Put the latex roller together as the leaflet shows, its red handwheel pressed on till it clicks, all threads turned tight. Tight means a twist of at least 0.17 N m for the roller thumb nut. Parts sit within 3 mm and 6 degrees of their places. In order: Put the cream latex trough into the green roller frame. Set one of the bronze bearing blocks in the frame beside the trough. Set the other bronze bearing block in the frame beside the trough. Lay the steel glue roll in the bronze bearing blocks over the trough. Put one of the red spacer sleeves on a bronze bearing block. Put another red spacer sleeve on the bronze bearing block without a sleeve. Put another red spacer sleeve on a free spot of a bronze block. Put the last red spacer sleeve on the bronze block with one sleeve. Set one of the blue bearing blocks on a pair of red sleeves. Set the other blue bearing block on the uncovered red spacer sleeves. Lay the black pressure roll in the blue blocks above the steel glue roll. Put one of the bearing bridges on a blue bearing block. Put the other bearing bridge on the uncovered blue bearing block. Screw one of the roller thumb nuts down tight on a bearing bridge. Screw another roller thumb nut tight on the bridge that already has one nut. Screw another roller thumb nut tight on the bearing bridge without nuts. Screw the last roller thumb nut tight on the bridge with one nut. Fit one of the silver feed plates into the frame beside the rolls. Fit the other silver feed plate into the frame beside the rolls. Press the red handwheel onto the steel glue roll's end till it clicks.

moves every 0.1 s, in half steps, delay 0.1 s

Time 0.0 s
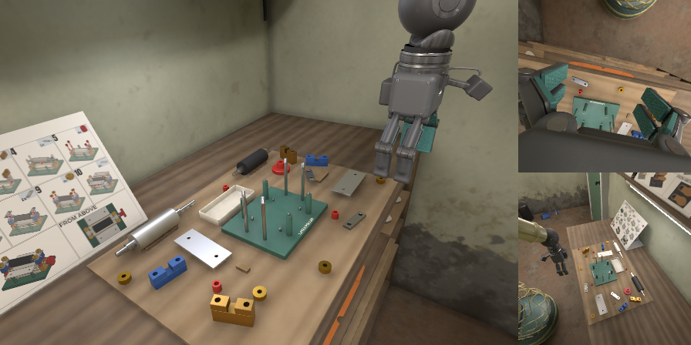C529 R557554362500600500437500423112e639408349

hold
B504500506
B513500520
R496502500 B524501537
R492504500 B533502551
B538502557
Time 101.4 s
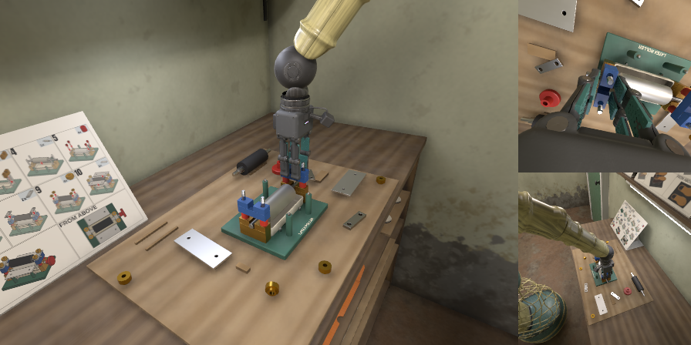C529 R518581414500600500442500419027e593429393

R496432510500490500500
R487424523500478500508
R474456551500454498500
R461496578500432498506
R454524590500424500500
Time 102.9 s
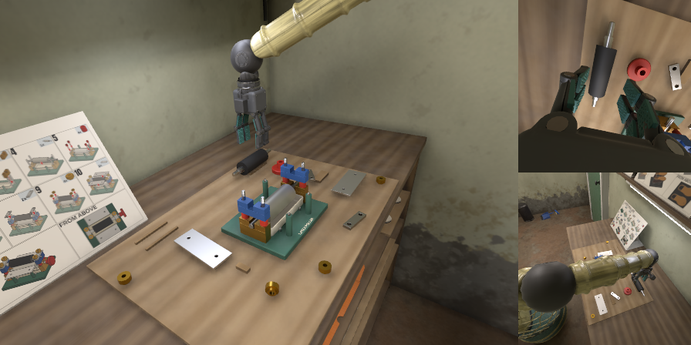C529 R492584464501600499581499441060e593474429

R498514500e496508502
Re500500500
hold
hold
hold
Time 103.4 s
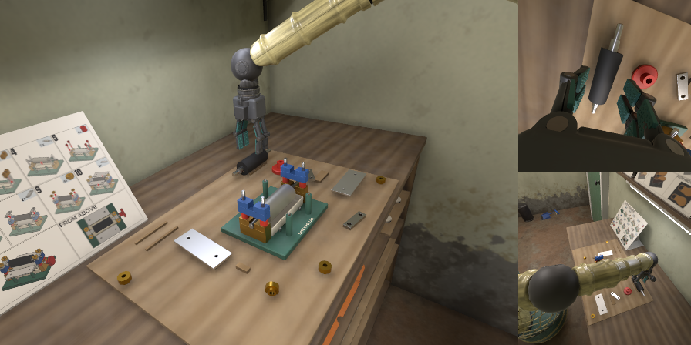C529 R491587464500600500582500442060e593475429

hold
hold
R498498498
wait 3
R500520500
R498542500500498498500
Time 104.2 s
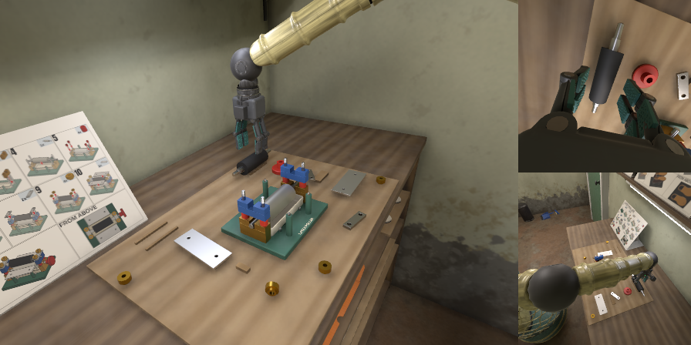C529 R491588464500600500582500442060e592475429

R498556500
R498552500500500500500
R502534500
R502516498
R500506498
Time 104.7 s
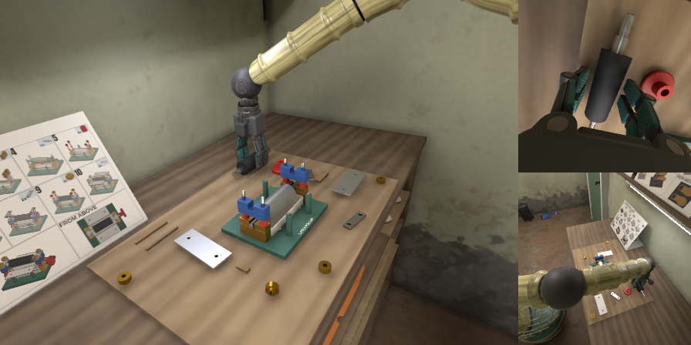C529 R491600464501600499582499443060e589482429

hold
hold
R500498500500500500474
hold
R500498498
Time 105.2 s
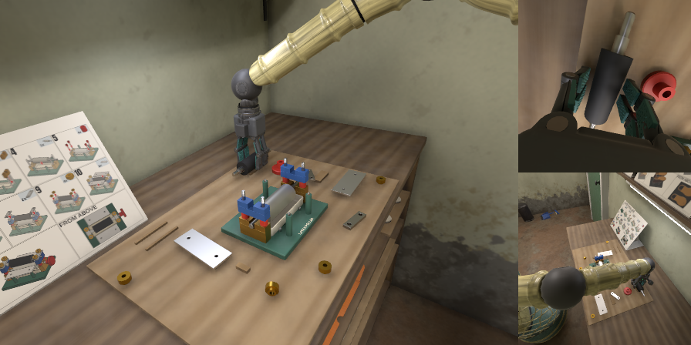C529 R491600464501600499582499443043e589482430

hold
hold
hold
R500476500
R500452496
R503424482e524456497
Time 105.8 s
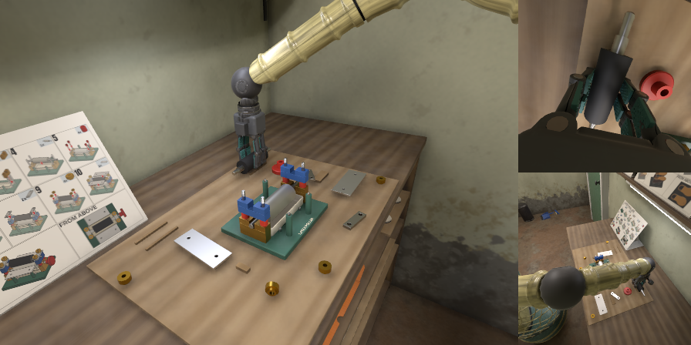C529 R491596465500600499582499443043e590479429

R508408462e530442493
R513420435e531432487
R518442411
R518458399
R519460395
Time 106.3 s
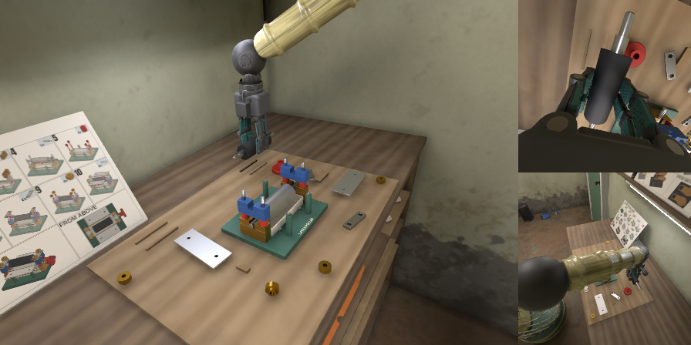C529 R495579446500600500582500443043e598462425

R521462395
R523462395e517446473
R521462395e515448473
R521462395e511450468
R521462395e510450464
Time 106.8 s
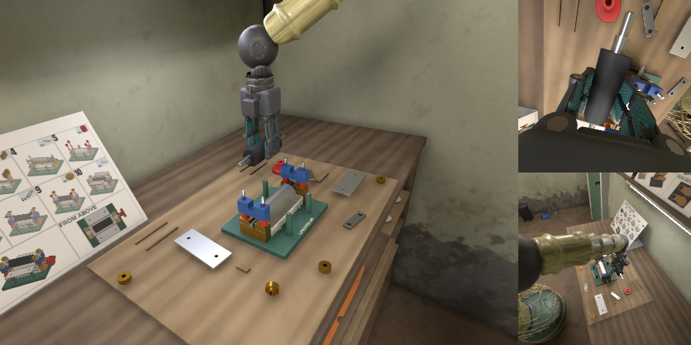C529 R501570419500600500582500443043e602446417

R521466395500502500500e506454464
R518488403e495464468
R516516419e481482471
R510534450e479500485
R503536480e480512497
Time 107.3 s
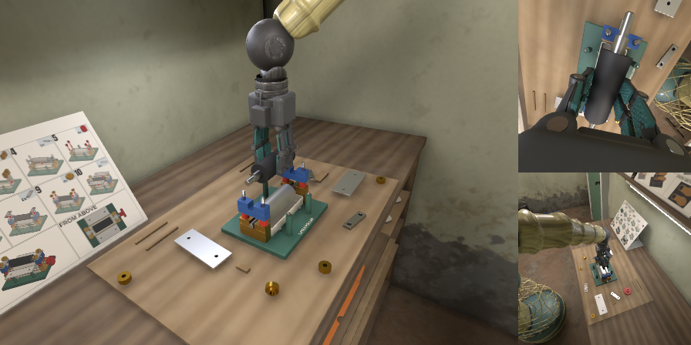C529 R506570396500600501581500442043e600438409

R502526496498500500500e486512503
R502514500
R500502498
hold
hold
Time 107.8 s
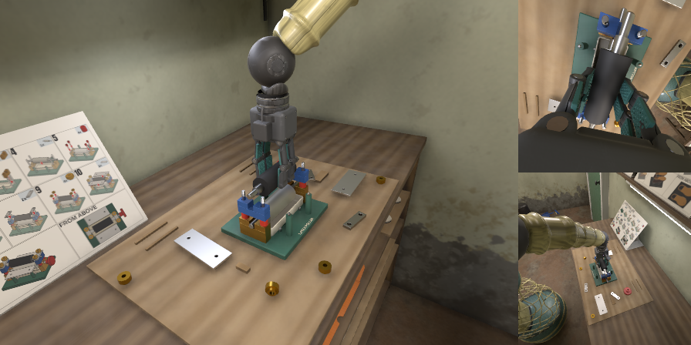C529 R506575396500600500581499442043e598440410

hold
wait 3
R500502498
R500510500
R500512500
R500512498
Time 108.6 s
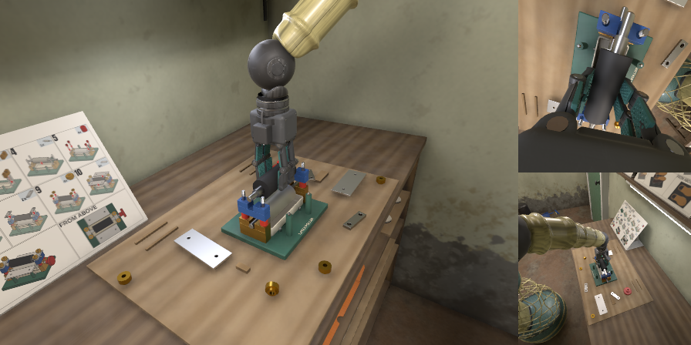C529 R506577396500600500581499442043e597441410

R500514498
R500516498
R500514498
R500508500
hold
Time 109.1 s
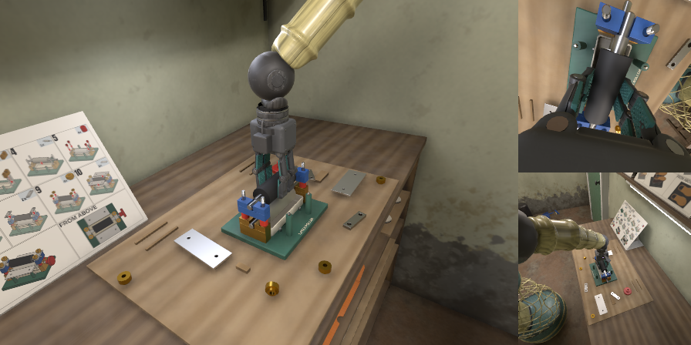C529 R506582396500600500581499442043e594443410

hold
R500498498
hold
R500500498500498500510
R500500498500498500508
R500500500500500500500
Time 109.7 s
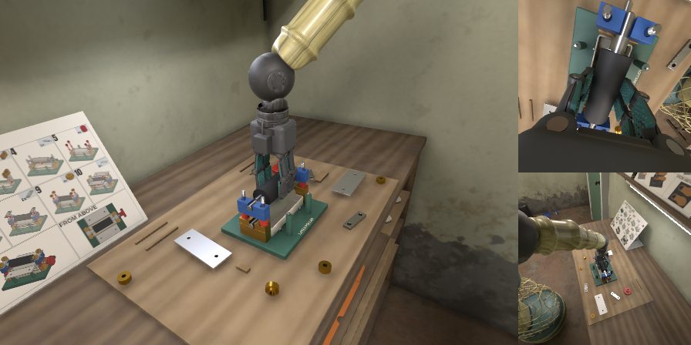C529 R506582396500600500582500443051e594443410

hold
hold
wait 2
R502478498
R506456498500500500497
R524438495500504500500
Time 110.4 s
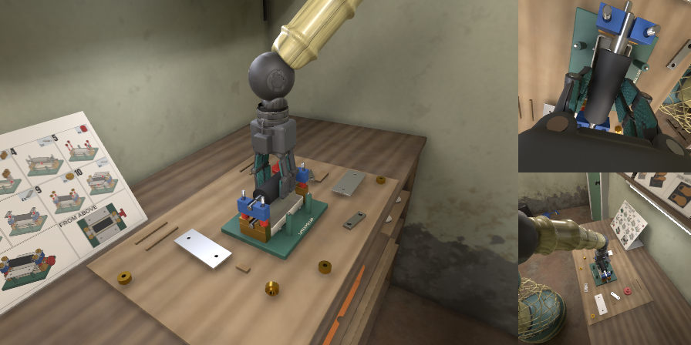C529 R506579396500600500582500442051e597441409

R548442494500506500495
R572474491500510500500e562464503
R593514490500512500496e554474504
R601534488500512498500e544476498
R603536489500514498497e538476494
